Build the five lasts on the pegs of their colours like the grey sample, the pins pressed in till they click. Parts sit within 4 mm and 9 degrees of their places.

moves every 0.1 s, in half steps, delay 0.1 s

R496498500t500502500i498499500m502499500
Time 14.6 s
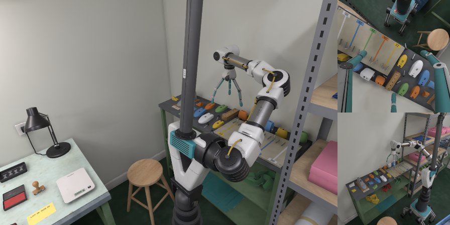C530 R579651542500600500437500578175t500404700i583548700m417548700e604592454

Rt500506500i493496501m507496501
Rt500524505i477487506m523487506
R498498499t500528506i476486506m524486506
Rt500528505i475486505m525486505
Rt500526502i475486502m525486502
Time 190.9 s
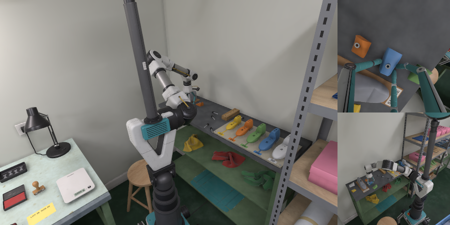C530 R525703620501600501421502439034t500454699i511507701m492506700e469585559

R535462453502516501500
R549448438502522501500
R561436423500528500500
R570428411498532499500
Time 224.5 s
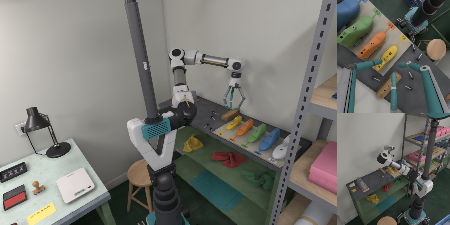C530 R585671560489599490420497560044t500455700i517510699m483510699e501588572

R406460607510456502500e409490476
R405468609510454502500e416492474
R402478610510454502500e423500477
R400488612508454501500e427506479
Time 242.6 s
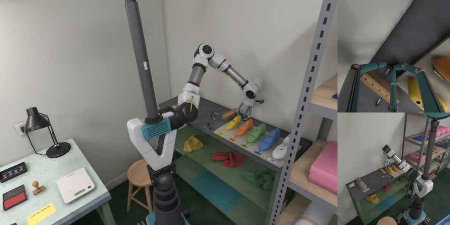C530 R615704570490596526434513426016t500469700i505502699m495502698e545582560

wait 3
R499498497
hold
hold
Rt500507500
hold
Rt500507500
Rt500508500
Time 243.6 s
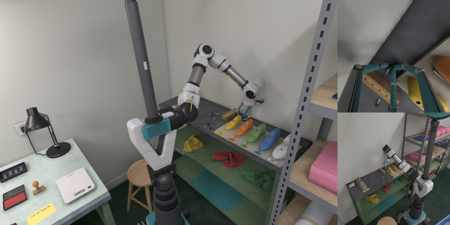C530 R615704570490596526434513426011t500476700i505502699m495502698e545582560

Rt500508500
Rt500508499
Rt500510498
Rt500512497i497498499
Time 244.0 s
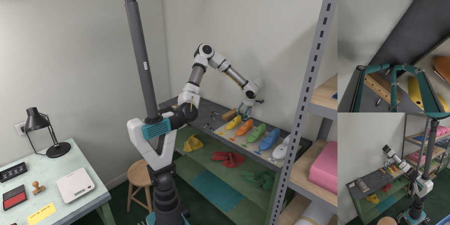C530 R615704570490596526434513426009t500480701i505504699m495503699e545582560

Rt500513496i495496497m504497498
Rt500513496i494493496m507494497
Rt500513496i494491496m509491496
Ri492488495m508490495
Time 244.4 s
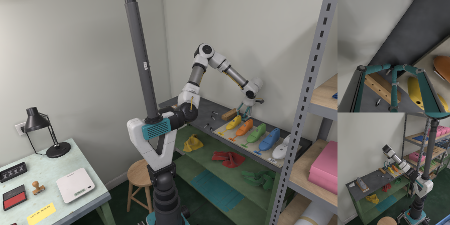C530 R615704570490596526434513426008t500483700i505505699m495505699e545582560

Ri493487495m508488495
Ri494486495m507487495
hold
R499492497
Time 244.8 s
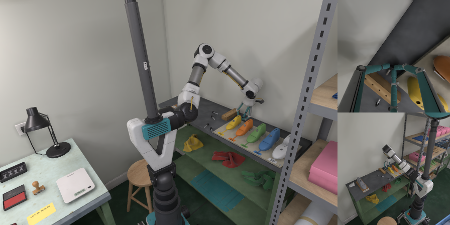C530 R614704570490596526434513426008t500481700i506503698m496503698e545582560

R497482497499500497500
R493462495494502493500
R488440493489502489500
R479414488480502484500
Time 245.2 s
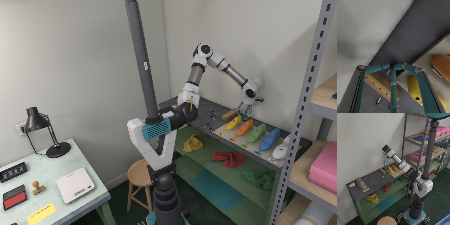C530 R614700569493597523434513426008t500480700i506502698m496502698e540581561

R472396485472502477500
R463390479463504469500
R454396476455504461500
R448414474448504457500
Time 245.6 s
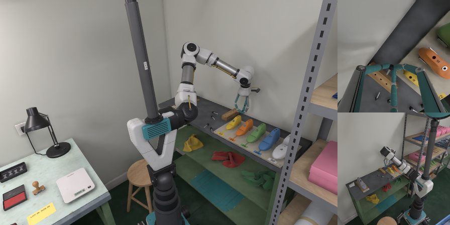C530 R610683565511599503434510425008t500480700i506502698m496502698e517580567

R442436472443506453500
R441460469438506449500
R439482468435506445500
R438502466436506443500
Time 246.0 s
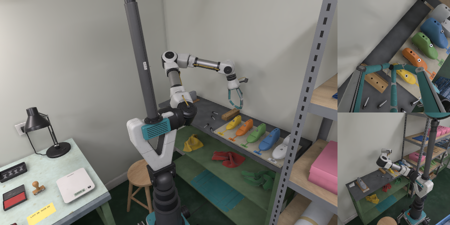C530 R602676558537588471434504425008t500480700i506502698m496502698e487598575

R441514465436506443500
R443524463438506444500
R447528465439506447500
R453532467446506451500
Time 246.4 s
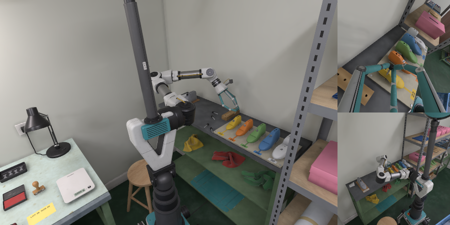C530 R596677552557564448432500427008t500480700i506502698m496502698e463632576

R460528470455504460500
R471522476466504470500
R479514481476502478500
hold
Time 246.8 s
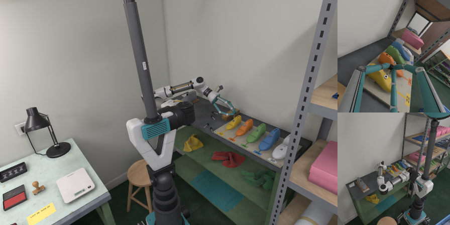C530 R591679548565539435430498428008t500480700i506502698m496502698e455656570

hold
hold
R500498496
hold
hold
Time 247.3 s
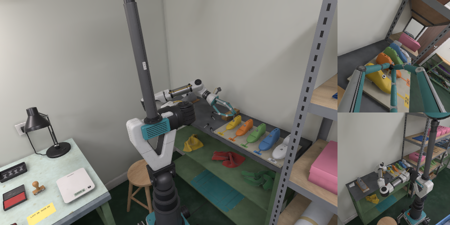C530 R590680547566536434430497428008t500480700i506502698m496502698e454660568

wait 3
R499500497503500497500
R498502499504500495500
R498506499507500492500
R497510501510500491500
R498512499510500491500
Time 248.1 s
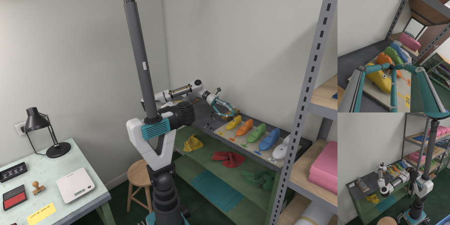C530 R590681547567535435430501428008t500480700i506502698m496502698e453661567

R498510499
R499508497
R499506497
hold
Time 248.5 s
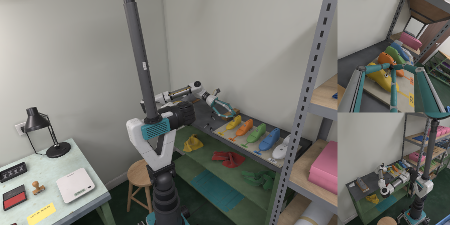C530 R590682548568535436430506429008t500480700i506502698m496502698e453663566

hold
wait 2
R499500497
R501504498
R501510498
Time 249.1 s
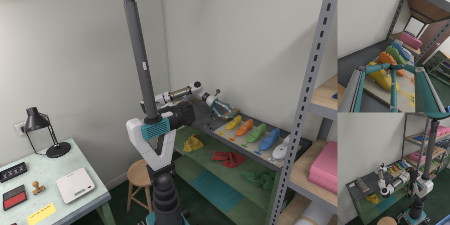C530 R590683548568535436430506429008t500480700i506502698m496502698e453663566

R503512499
R501512498
R501508498
hold
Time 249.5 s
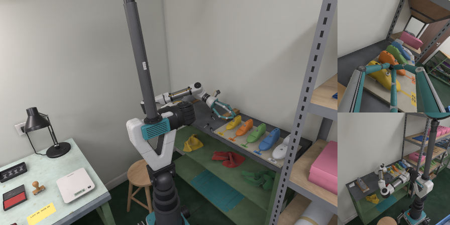C530 R591685548568535436430506429008t500480700i506502698m496502698e453664566

hold
hold
Rt500493500i505503499m495503500
Rt500494499m495503499
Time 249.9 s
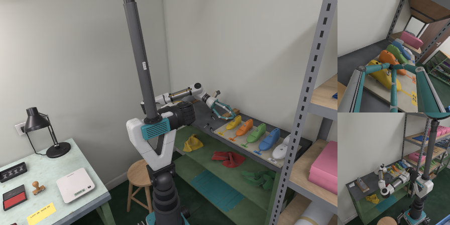C530 R591686548568535436430506429008t500480700i506501698m497502698e453664566

Rt500495499i504503499
Rt500495500i507505501m494504500
R499498497t500499500i504503502m494503502
Rt500501500i502503502m496502502
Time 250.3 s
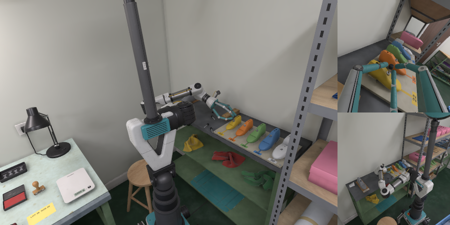C530 R591686548568535436430506429023t500472700i513506698m490506697e453664566

Rt500503500i499501501m498501502
hold
hold
R498494499
R496490505501500503500
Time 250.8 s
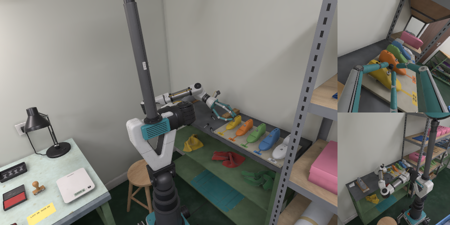C530 R591686548568535436430506429025t500475700i514508699m487508699e453665566

R489480517505500504500
R482470532508502507500
R470458551512502509500
R460446570517502513500
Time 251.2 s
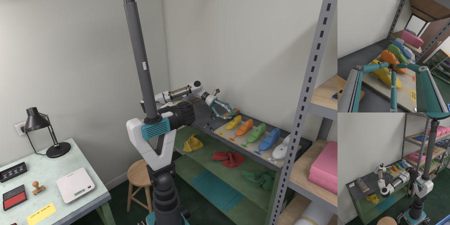C530 R588683552567539437430506429025t500475700i514508699m487508699e453660567

R451436588520502514500
R444428603523502517500
R439428609525502518500
R437432615526504521500
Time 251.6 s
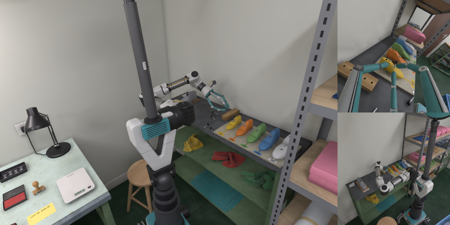C530 R580674568562552442429508430025t500475700i514508699m487508699e453648569

R436442617526504521500
R435452619528504521500
R434466623528504521500
R431476624528504521500e534436517
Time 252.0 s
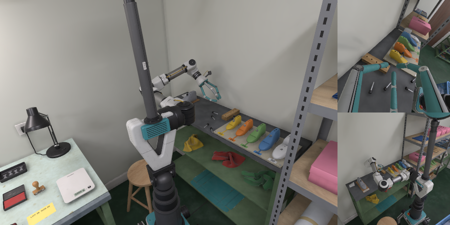C530 R569667587555566449426510433025t500475700i514508699m487508699e455636571

R431484626528504523500
R430488627529504524500
R431490626529504524500
R431492626529506524500
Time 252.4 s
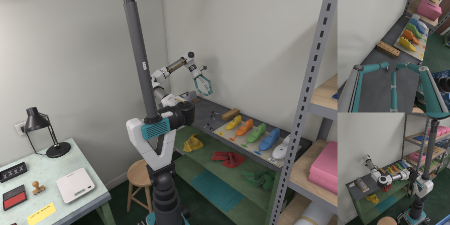C530 R556666611544581460423510437025t500475700i514508699m487508699e461627574

R431492626529506526500
R431494626529506526500
R431498624529506526500
R431502624529504526500
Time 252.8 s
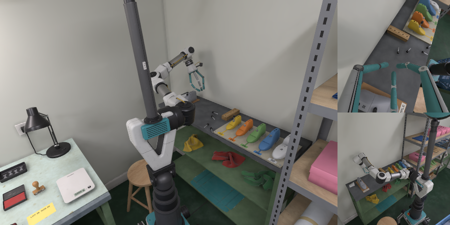C530 R546666629533590470420509441025t500475700i514508699m487508699e469621577

R432512622528504523500
R435520621528504523500
R436534617527506525500
R437544615527506525500
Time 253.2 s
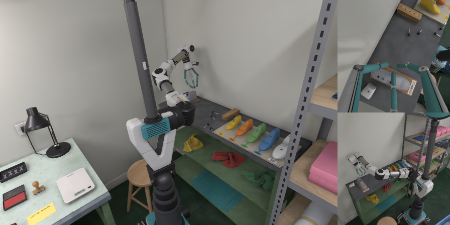C530 R535670649520596482418507444025t500475700i514508699m487508699e479619581

R438554611525506524500
R440560608526506523500
R447564595522506521500
R454566581521504519500
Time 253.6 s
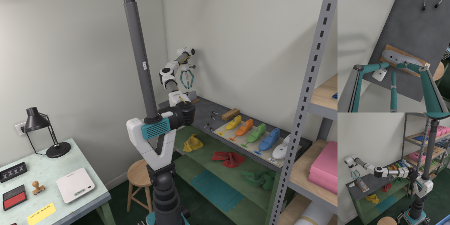C530 R525679668508599493415503447025t500475700i514508699m487508699e490621584

R466562562516504515500
R475556542511502511500
R484544524
R493532508505500504500
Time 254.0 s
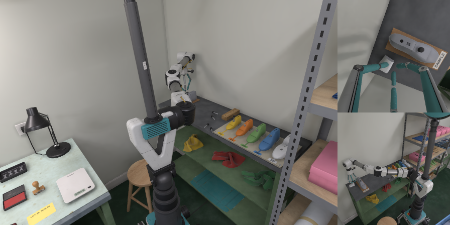C530 R520689677502600499414501448025t500475700i514508699m487508699e498626587

R496518499
hold
hold
hold
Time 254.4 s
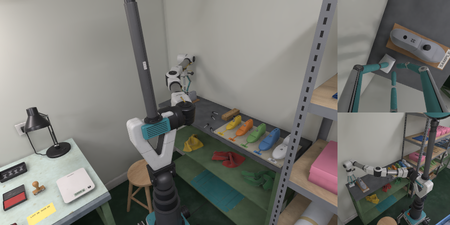C530 R520691678501600500414501448025t500475700i514508699m487508699e497627587

hold
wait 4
R499496491
hold
hold
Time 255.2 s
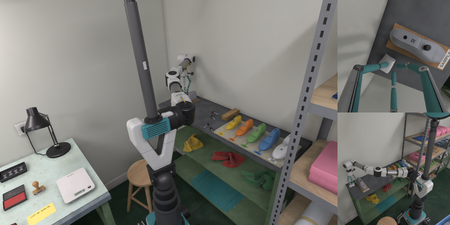C530 R520691678501600500414501448025t500475700i514508699m487508699e496627587

hold
hold
Rt500481501i502501500
Rt500480501
Rt500480500
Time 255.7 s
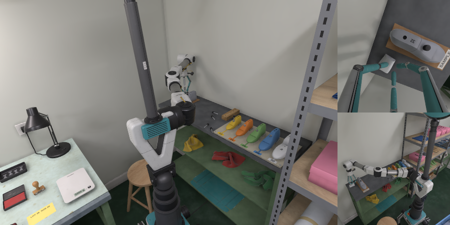C530 R520691678501600500414501448032t500464701i514508699m487508699e496627587

Rt500484499
Rt500489499
hold
hold
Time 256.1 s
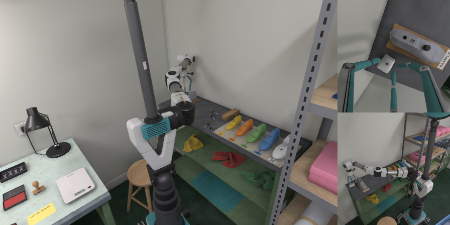C530 R520691678501600500414501448046t500445700i515509699m487508699e496627587

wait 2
R498502493
R497510492501500498500
R497528492
R497544492
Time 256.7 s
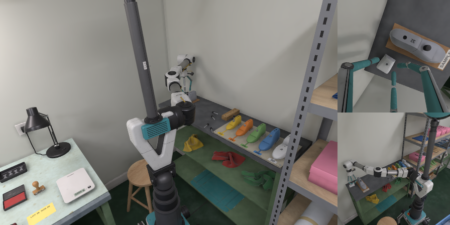C530 R519693678501600501414501448047t500444700i515509699m487508699e495628587

R498554493
R500554494
R500542494
R500528494
